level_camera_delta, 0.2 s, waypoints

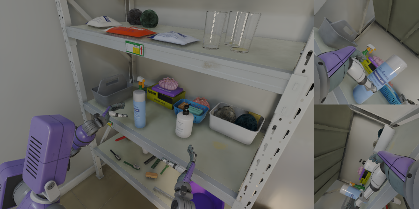R 103 573 549, -50 -25 83, 85 2 52, 96, tips 15 -28 114, 21 120 115, 4 121 116, -13 121 112. L -186 576 886, 95 7 31, 30 14 -94, 94, tips 15 8 124, 21 -101 125, 3 -102 126, -13 -102 122. Camera 1661, 1 51 86, 100 -3 0

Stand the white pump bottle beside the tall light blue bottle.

R524499560492509496500t500499500i500499500m500500501r500500500 L467501497500500500501t500500500i500500500m500500500r500500500
